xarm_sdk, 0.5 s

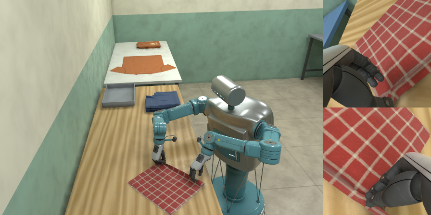R 593 -120 34, -50 -4 -87, 86 8 -50, 0, tips 13 40 126, 21 46 124, 4 51 126. L 552 104 51, -6 0 -100, -99 -10 7, 31, tips 15 -24 125, 21 -70 125, 4 -70 125. Base. Camera 1362 815 1018, -56 -69 -46, -77 64 -2
right.set_servo_cartesian([592.7, -120.0, 33.8, -150.1, -0.3, 95.2])
right.set_gripper_position(0)
right.move_thumb(13.1, 40.4, 126.0)
right.move_index(21.0, 45.9, 124.0)
right.move_middle(3.9, 50.6, 125.9)
left.set_servo_cartesian([552.3, 104.4, 50.8, 176.3, 0.1, -84.5])
left.set_gripper_position(272)
left.move_thumb(15.2, -23.9, 124.5)
left.move_index(21.1, -69.7, 125.4)
left.move_middle(4.2, -69.6, 125.1)
base.move(0.0, 0.0, 0.0)

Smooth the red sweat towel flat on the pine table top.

right.set_servo_cartesian([592.6, -120.0, 33.7, -150.2, -0.2, 95.2])
right.move_thumb(16.6, 59.6, 120.0)
right.move_index(20.4, 42.2, 121.8)
right.move_middle(4.6, 44.6, 123.2)
left.set_servo_cartesian([539.2, 112.9, 50.4, 195.2, 0.0, -83.4])
left.set_gripper_position(276)
left.move_thumb(15.3, -24.0, 124.5)
left.move_index(21.2, -69.5, 125.2)
left.move_middle(4.1, -70.1, 125.0)
